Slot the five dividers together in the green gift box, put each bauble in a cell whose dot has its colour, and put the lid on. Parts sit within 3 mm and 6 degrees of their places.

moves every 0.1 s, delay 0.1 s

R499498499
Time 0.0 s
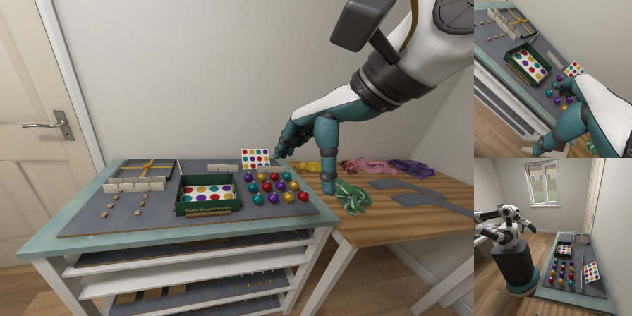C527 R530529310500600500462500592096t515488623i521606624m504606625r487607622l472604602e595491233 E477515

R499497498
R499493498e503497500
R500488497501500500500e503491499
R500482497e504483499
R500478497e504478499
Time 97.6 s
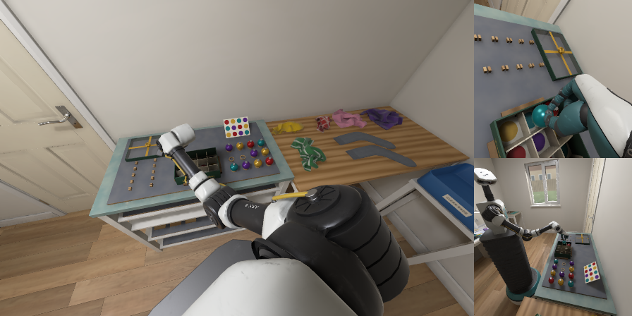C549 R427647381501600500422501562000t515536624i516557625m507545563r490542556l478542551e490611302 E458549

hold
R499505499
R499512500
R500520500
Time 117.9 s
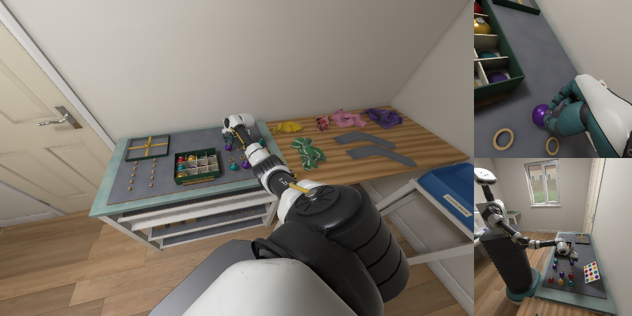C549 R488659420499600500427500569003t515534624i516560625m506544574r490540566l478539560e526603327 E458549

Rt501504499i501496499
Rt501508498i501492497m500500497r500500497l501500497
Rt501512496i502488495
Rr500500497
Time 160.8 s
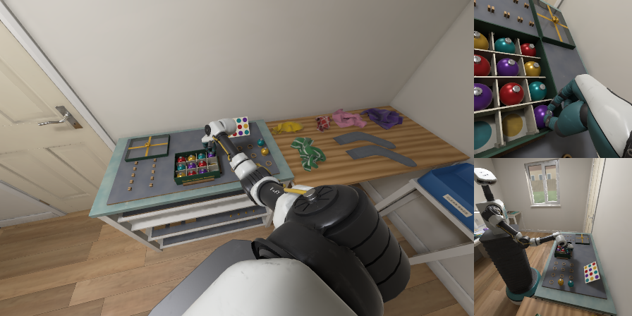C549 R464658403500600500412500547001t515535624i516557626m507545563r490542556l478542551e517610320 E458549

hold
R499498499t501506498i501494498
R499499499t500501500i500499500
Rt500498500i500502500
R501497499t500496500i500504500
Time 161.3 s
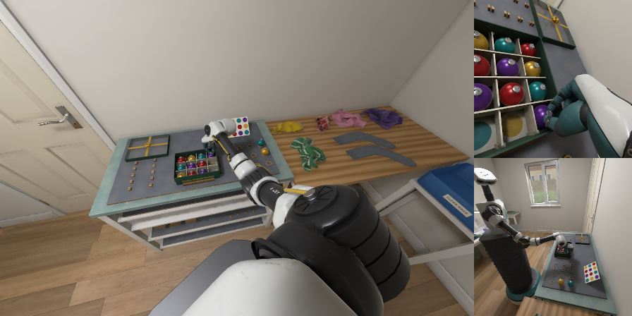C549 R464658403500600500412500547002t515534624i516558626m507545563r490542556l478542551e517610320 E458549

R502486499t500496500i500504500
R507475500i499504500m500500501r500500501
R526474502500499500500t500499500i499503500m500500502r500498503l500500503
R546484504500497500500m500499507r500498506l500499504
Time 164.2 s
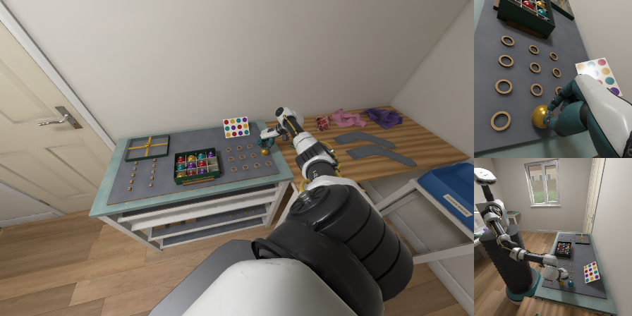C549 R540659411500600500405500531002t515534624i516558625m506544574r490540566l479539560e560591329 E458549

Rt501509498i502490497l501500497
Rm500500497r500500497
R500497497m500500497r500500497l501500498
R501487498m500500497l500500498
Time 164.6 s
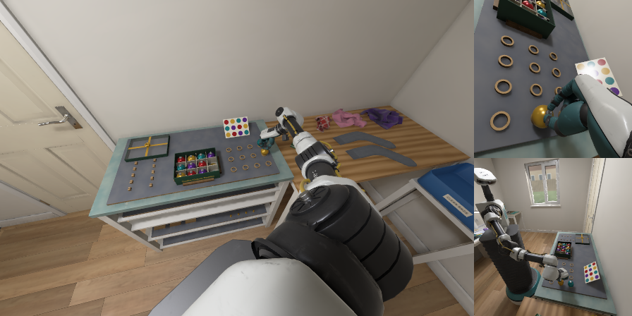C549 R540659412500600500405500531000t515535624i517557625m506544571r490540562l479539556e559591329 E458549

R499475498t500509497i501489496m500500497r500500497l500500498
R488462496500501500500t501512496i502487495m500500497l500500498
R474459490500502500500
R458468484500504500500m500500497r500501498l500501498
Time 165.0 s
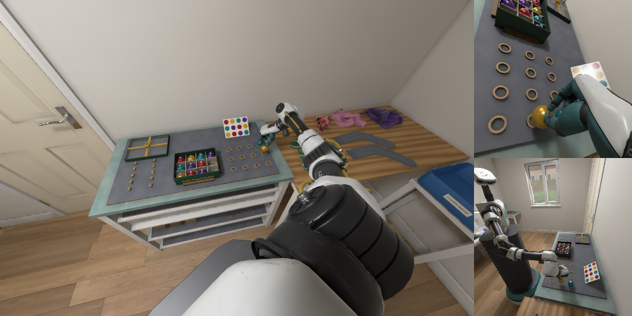C549 R537650411500600500405500532000t515535624i516556625m506544567r490540559l479539554e564589327 E458549

R449483481500505500500
R443493481500506500500m500500497
R441495482500506500500m500501498r499501499l500501499
R440495482500506501500
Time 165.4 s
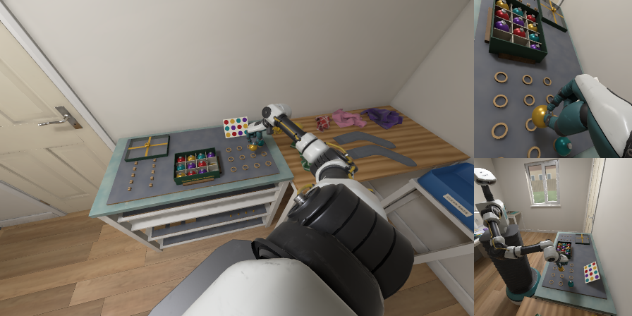C549 R518643405501600500408500538000t515535624i517556625m506544564r490541558l479540552e569592323 E458549

R441495482500506501500
R442495482500506501500r500501499l500501499
R442496481500506500500
R442495481500506500500
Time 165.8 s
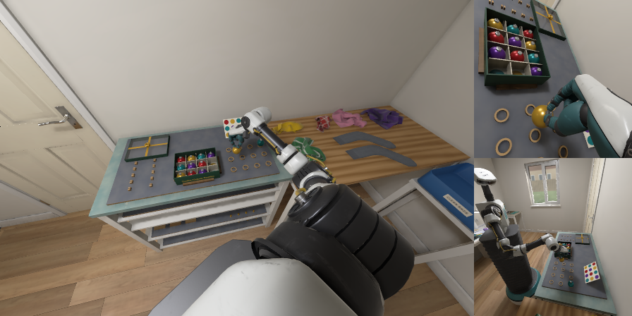C549 R496642398500600500411500546000t515535624i517556625m506545563r490542557l478541551e558603320 E458549

R443495481500506500500
R443497482500506500500
R446501483500506499500
R461509487
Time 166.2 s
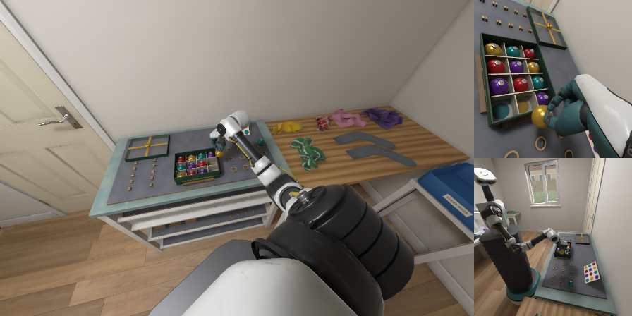C549 R475641392499600500415500553000t515535624i517556625m506545563r490542556l478542551e538614315 E458549

R478516491
R494514496
hold
hold
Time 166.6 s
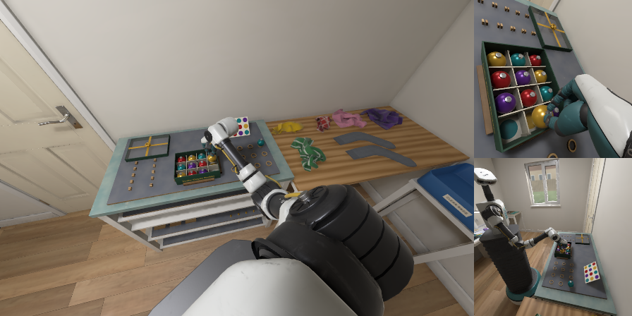C549 R467646389500600499416501555000t515535624i517556625m506545563r490542556l478542551e526618311 E458549

hold
R499498499
R498502499t502512496r500501499
R498508500
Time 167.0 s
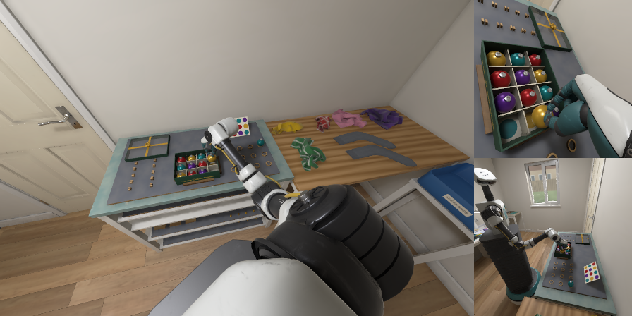C549 R467647389500600500416500555000t515535624i517556625m506545563r490542556l478542551e526618311 E458549

R498516500
R499522500
R500522499
R500517499
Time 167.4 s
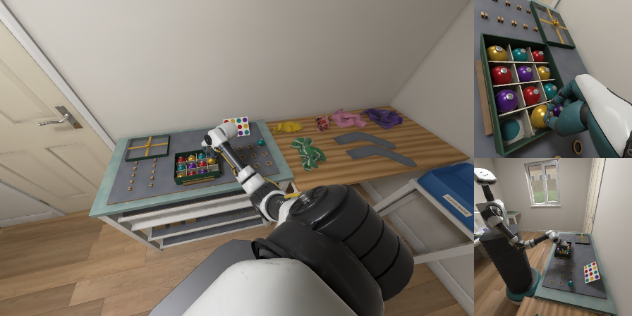C549 R466654390500600499416501554000t516535624i517557625m506545563r490543555l478542551e525618310 E458549

R500509499
R500504499
hold
hold
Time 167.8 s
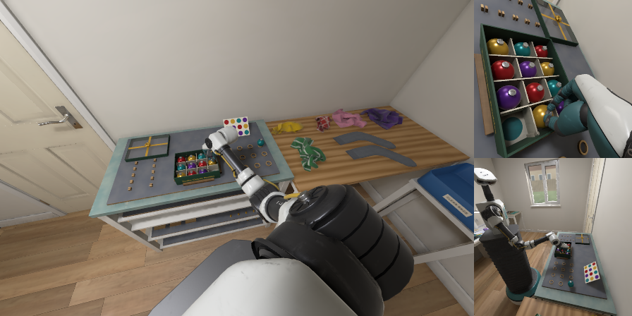C549 R466658390500600500416500555000t516535624i517557625m506545563r490543555l478542551e524619309 E458549

hold
R500499498t501506498i500494498
Rt499500500i500499500
Rt500498500i500502500
R500497499t500496500i500504500
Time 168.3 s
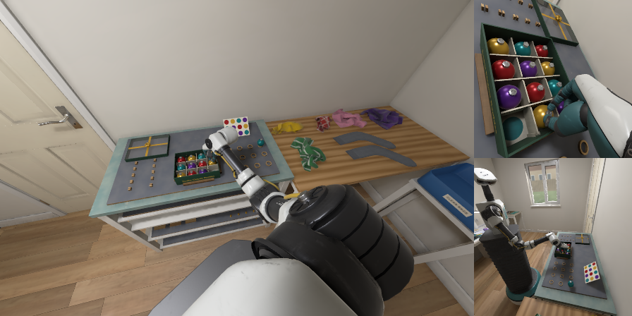C549 R466658390500600500416500555002t515534624i517557626m506545563r490543555l478542551e524619309 E458549

R501487499
R504477501500501500500i500503500m500500501r500500501
R517475509501505500500i499503500m500501503r500499502l500499501
R533482518500509500500m500498507r500498506l501498505
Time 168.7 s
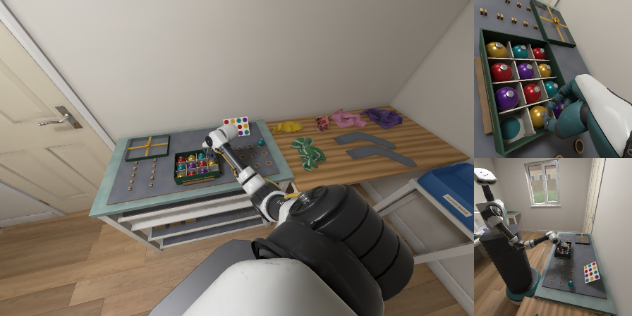C549 R467653390500600500417500555007t515531624i517561625m506545564r490543556l478542551e525618310 E458549

R546492525500512500500m500499504r500499504l500498504
R551496528500513500500m500497505r500499506l501499506
R553499529500513500500m500499504r500499505
R552499529500513500500r500499505l501499504
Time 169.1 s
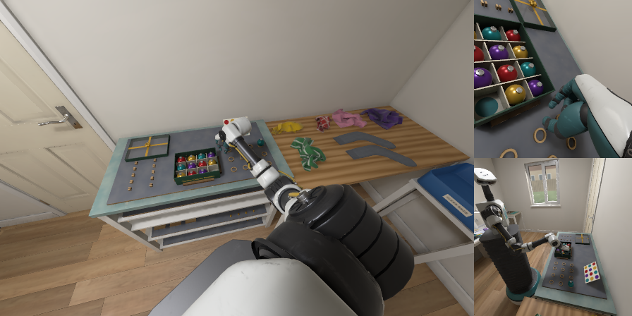C549 R484650400500600500426500567007t515531624i516563625m506543570r490541562l478539557e537615314 E458549

R552499529500513500500r500500502l500500502
R552499529501514500500m500501502r500500501l500500501
R553499529501513500500
R552499528501513500500
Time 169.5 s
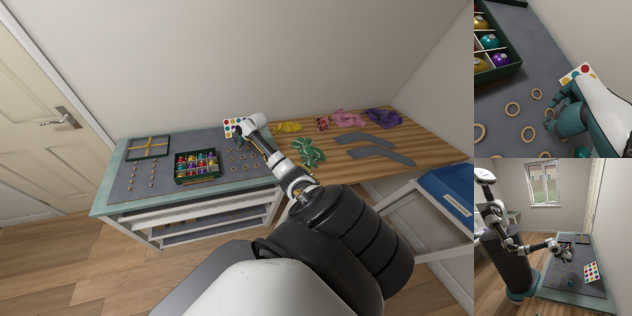C549 R504651412500600500439500579007t515531624i516563625m506543573r490540566l479539559e549609319 E458549

R552498529500513500500
R551499529500514500500
R549499528501514499500
R545501525501513499500
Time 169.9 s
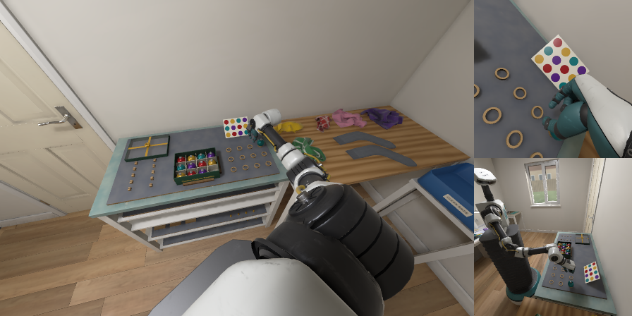C549 R524651423499600500454500589008t515531624i516563625m507543574r490540566l479539559e554602323 E458549

R532508517501509499500
R520515509
R507513502
hold
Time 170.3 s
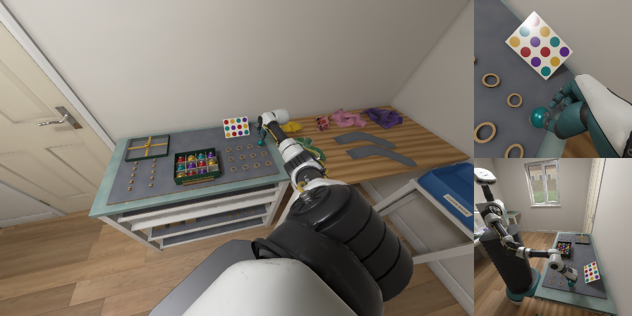C549 R536655430500600500463500593008t515531624i516563625m507543574r490540566l479539559e552598327 E458549

R499499498500500500500
R499498498
hold
hold
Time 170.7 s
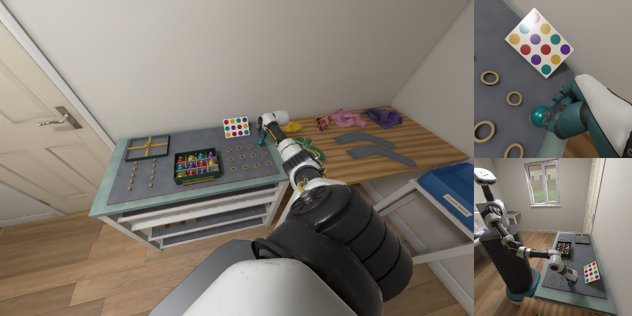C549 R536656430500600500463500593008t515531624i516563625m507543574r490540566l479539559e550598328 E458549

R500503498t500504500i500495500
R500507498
Ri500495500
R500501498t499504500i500495500
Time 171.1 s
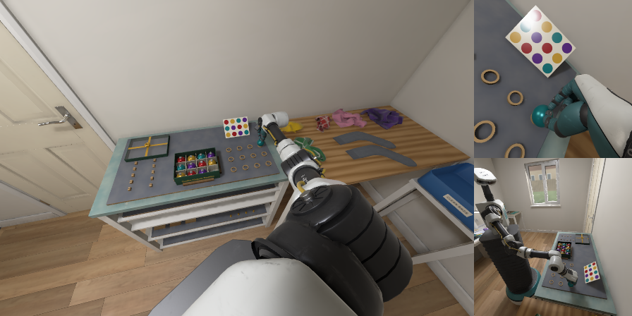C549 R536658430500600500463500593003t516534624i516559626m506543574r490540566l479539559e549598328 E458549

Rt499500500i500499500
Rt500504499i501495498
Rt501509497i502491496m500500497r500500497l500500497
Rt501512496i502487495l501500497
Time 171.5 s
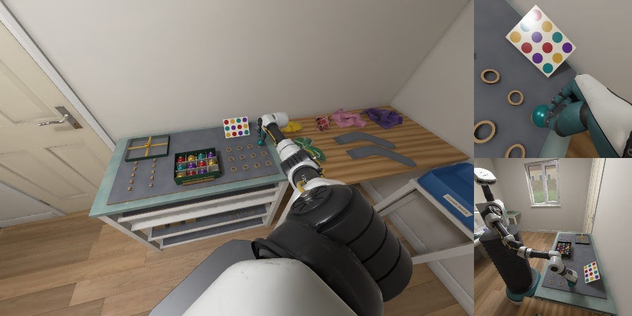C549 R536658430500600500463500593001t515534624i516558626m506543574r490540566l479539559e549598328 E458549

Rt501507497i501492497m500500497r500500497
R500497497t501507498m500500497r500500497l501501498
R500487497i501492497m500500497l500500498
R499475497t501508498i502490497m500500497r500500497l500500498
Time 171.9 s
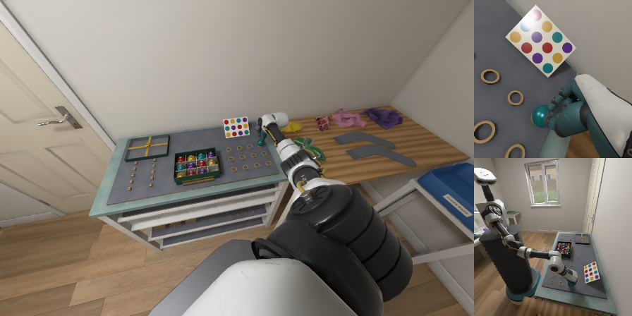C549 R536658430500600500463500593000t515535624i516557625m507544570r490540562l479540556e549598328 E458549

R492462492501498500500t501510497i502490497m500500497r500500497l500500498
R481460484500496500500t501511496i502489496m500500497l500501498
R469469473500492500500
R460482466500489500500t501512497i501488496m500500497r500501498l500501498
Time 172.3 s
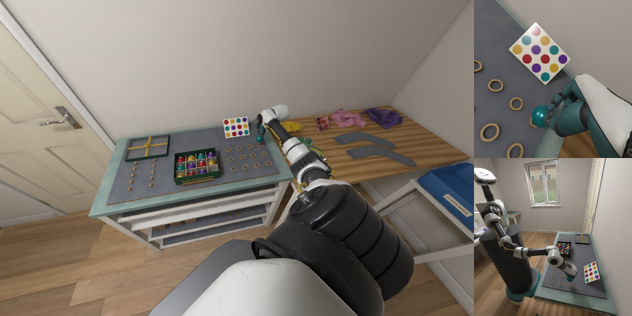C549 R533648427500600501461499592000t515535624i517557625m507544567r490540559l479540553e556598325 E458549

R454493461500487500500
R452496461499487501500
R452496462499488501500t502512496m500501499r499501499l500501499
R453495462499487500500
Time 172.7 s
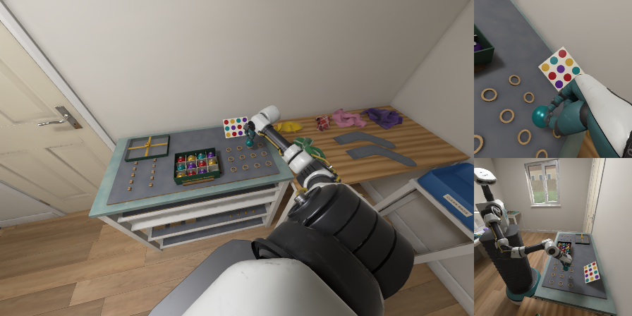C549 R515643413500600501446500584000t515536624i516557625m507544564r491541557l478541552e561601320 E458549

R454496461500487500500
R453496461500487500500r500502499
R453496461500488500500
R453495461499488500500
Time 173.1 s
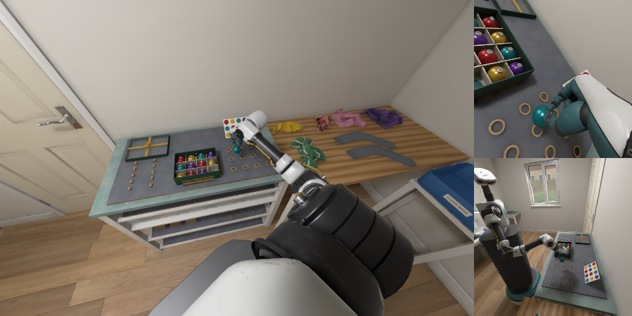C549 R497642398500600501433500574000t516536624i516557625m507545563r490543556l478542551e557608315 E458549

R453495461499488500500
R453496462500488501500
R455497464500487501500
R460501467500488500500
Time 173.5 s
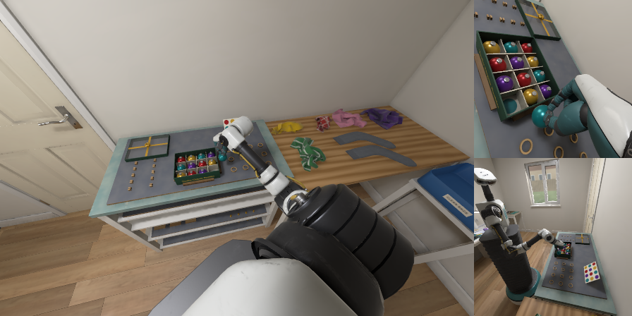C549 R479641384500600501422499563000t516536624i516557625m507545563r490543556l478542551e545617309 E458549

R471509476500492500500
R483516485
R494514494499499500500
R499506498
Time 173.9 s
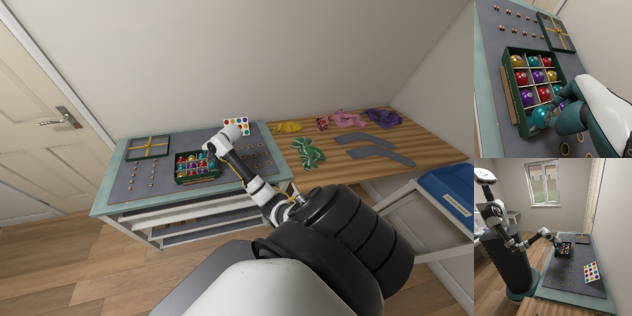C549 R470645376500600500417500555000t516536624i516557625m507545563r490543556l478542551e534623303 E458549

hold
hold
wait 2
R499505499
R499513500
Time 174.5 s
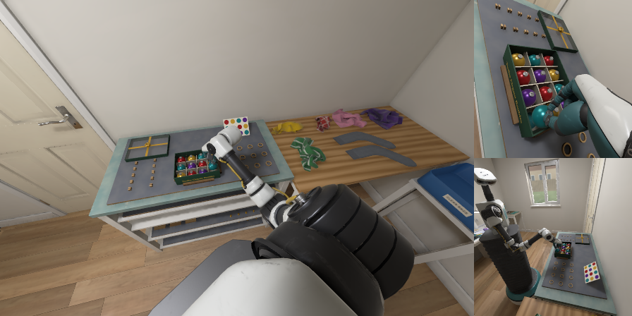C549 R469646376500600500416500555000t516536624i516557625m507545563r490543556l478542551e533623302 E458549

R499521500
R500523500
R500520499
R500515499
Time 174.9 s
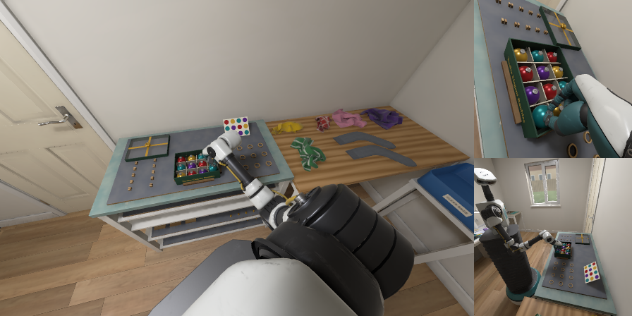C549 R469653377500600500416500555000t516536624i516557625m507545563r490543556l478542551e532624300 E458549

R500507499501500500500
hold
hold
hold
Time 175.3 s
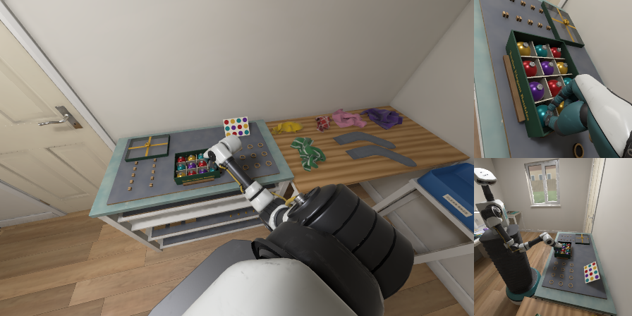C549 R469658377500600500416500555000t516536624i516557625m507545563r490543556l478542551e532624299 E458549

R499498499
hold
hold
R499498500
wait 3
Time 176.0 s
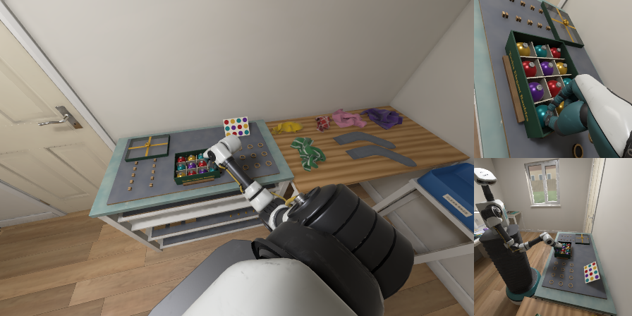C549 R469658377500600500416500555000t516536624i516557625m507545563r490543556l478542551e532624299 E458549

R500500498t501509497i502491497
Rt500503499i500497499
R500500499t500499500i500501500
R499498499t500497500i499503500
R499489499t500495500i499505500
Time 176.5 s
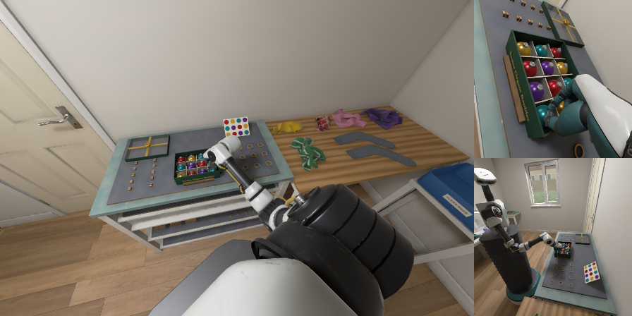C549 R469658377500600500416500555002t516535624i516558626m507545563r490543556l478542551e532624299 E458549

R499480499
R500473499t500498500m500500502r500498502l500499502
R500475499m500497504r500499504l500499503
R500483499i500501500m500499507r500498507l501498506
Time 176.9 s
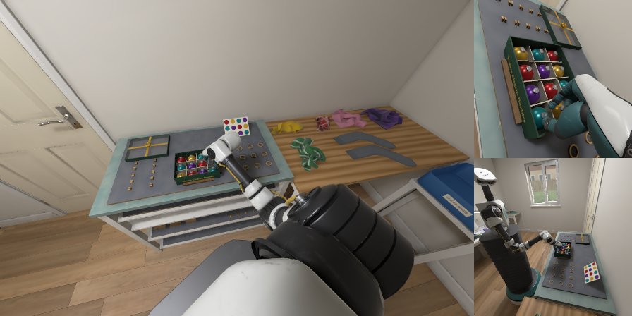C549 R469653377500600500416500555008t515530624i515562626m507545564r490543556l478542551e532624300 E458549

Rm500500504l500499504
Rm500500503r500500504l500500503
Rm499500502r500500502l500500502
Rr500500502
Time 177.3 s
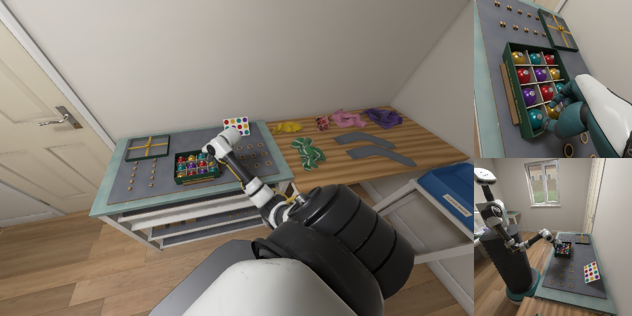C549 R469649377500600500416500555008t515530624i515563626m507543570r490541563l478540557e532623302 E458549

Rm500500502 B501501499
Rm500500502r500500502l501500501 B506504498
Rm500500502r500499501 B514509495
Rm500500502r500499501 B522515492
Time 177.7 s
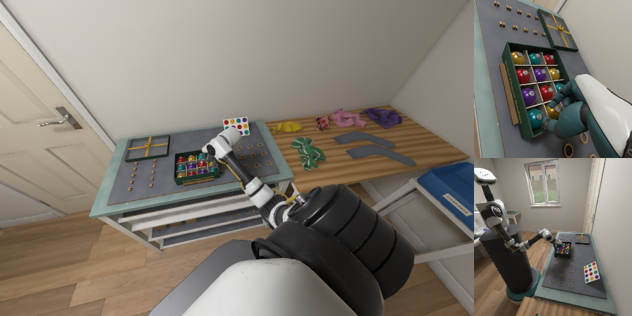C549 R469648377499600500416499555008t515530624i515564626m506543572r490541565l479540558e531623302 E458549

Rm500501502l500499501 B529520489
B536524487
B541527485
R499499500 B545530484
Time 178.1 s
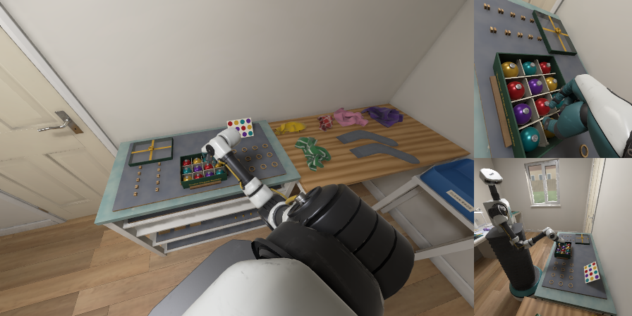C549 R468648377500600500416500555008t515530624i515564626m506543574r490540566l479539559e533623301 E458549

B548533482
B550534481
B552534481
B552534481
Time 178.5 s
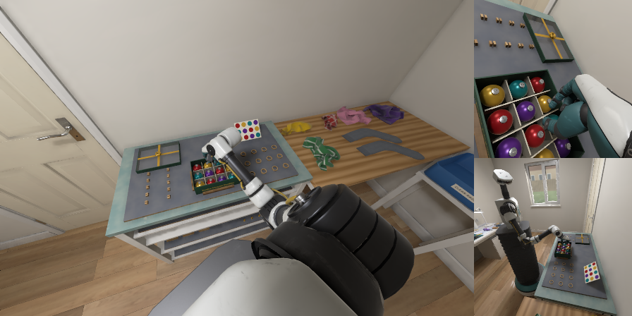C549 R469648377500600500416500555008t515530624i515564626m506544574r490540566l478539560e534623301 E458549

B550533482
B548532482
B543529484
B538525486
